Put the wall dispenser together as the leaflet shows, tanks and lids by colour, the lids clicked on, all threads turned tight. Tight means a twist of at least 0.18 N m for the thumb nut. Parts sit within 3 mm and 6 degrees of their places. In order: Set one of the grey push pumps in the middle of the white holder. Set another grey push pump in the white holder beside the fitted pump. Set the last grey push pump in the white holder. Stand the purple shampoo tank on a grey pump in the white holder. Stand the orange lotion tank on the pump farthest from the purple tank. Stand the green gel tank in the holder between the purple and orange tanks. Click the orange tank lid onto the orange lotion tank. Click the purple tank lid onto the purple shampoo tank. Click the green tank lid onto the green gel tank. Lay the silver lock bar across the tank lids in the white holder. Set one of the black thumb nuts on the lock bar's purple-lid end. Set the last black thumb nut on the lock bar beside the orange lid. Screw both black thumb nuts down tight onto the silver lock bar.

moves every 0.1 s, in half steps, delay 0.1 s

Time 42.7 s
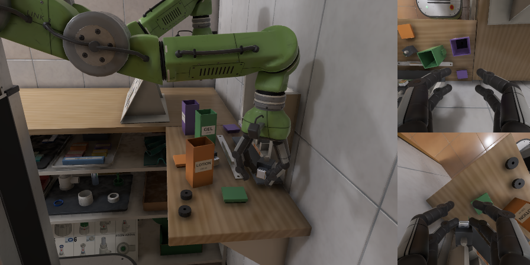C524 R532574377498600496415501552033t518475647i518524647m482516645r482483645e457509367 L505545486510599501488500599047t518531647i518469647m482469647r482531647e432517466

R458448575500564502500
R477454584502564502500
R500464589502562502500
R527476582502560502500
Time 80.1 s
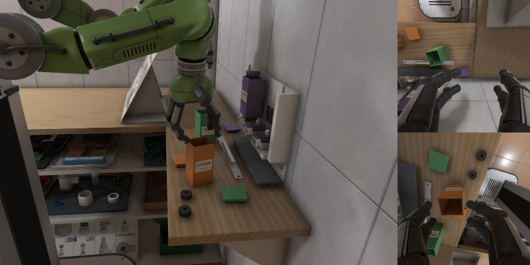C524 R495563398497599514408503460067t518430647i518513647m482513647r482434647e424511363 L503536485511599502488500599072t518575646i518487647m482487647r482570647e430508465

R496538499
R498532500
R498520500r500499500
hold
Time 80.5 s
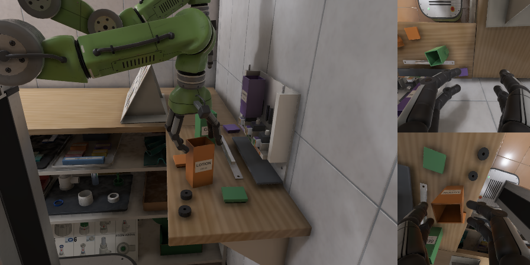C524 R494570398497599514409503460072t518425646i518513647m482513647r482430646e424514363 L503536485511599502488500599072t518575646i518487647m482487647r482570647e430508465

hold
Rt500503501i500497500m500497500r500503500
Rt500510501i500487494m500487494r500506501
Rr500506501
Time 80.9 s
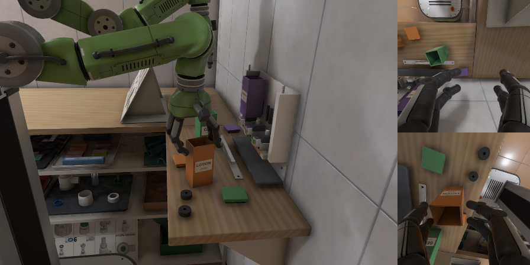C524 R494571398497599514408503460069t518426646i518512647m482512647r482431647e423514363 L503536485511599502488500599072t518575646i518487647m482487647r482570647e430508465

Rt500510501i500489495m500488495r500507501
Rt500513500i500490494m500490494r500506500
Rt500518501i500488493m500488493r500507501
Rt500516501r500509502
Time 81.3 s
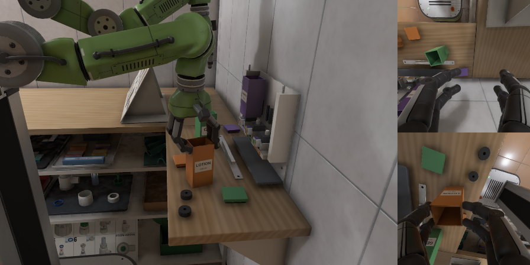C524 R494571398497599514408503460052t519436646i518504643m482503642r482435647e423514363 L503536485511599502488500599072t518575646i518487647m482487647r482570647e430508465

Ri500487493m500488493r500513502
Rr500513502
Rt500513502
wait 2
R500482500
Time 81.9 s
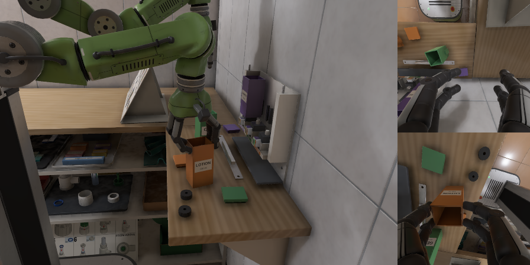C524 R494571398497599514408503460052t519437645i518505643m482504642r482437647e423514363 L503536485511599502488500599072t518575646i518487647m482487647r482570647e430508465

R504464501500508500500
R519448507500528500500
R534440515500546500500
R548438520500560500500
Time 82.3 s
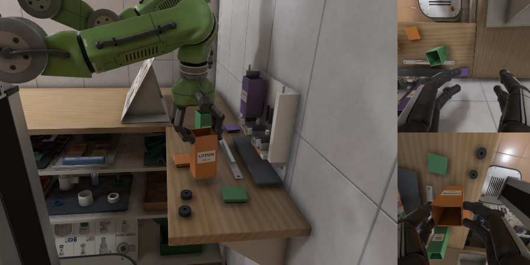C524 R497563399499599514404503473052t519437645i518505643m482504642r482437647e425512363 L503536485511599502488500599072t518575646i518487647m482487647r482570647e430508465

R553440525500570500500
R557440528500574500500
R557440530500574498500
R556442532500572498500
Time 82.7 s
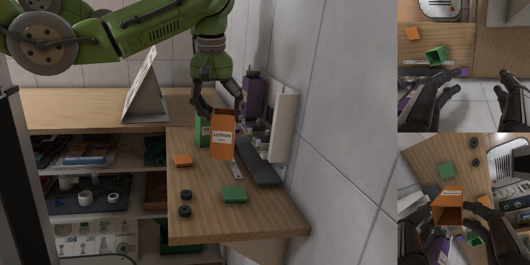C524 R509550404506599513403503523052t519437645i518504643m482504642r482437647e435510368 L504536485511599502488500599072t518575646i518487647m482487647r482570647e430508465

R558442534500572498500
R560444536502570500500
R562444534502570500500
R564446533500570498500
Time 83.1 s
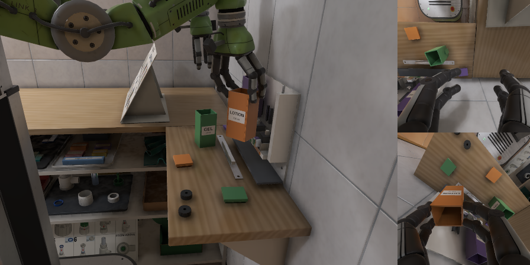C524 R523538412512599508428503569052t519437645i518504643m482504642r482437647e448505375 L503536485511599502488500599072t518575646i518487647m482487647r482570647e430508465

R567448529500570498500
R568452523500566498500
R562458518500560498500
R545474512500544498500
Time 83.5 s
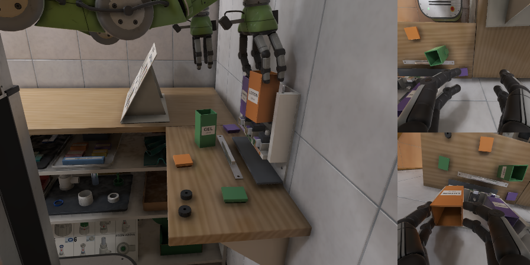C524 R537528417514599501470504595052t519437645i518505643m482504642r482437647e463497384 L503536485511599502488500599072t518575646i518487647m482487647r482570647e430508465

R527488506502528498500
R510496499
R500496498500504498500
R496498497
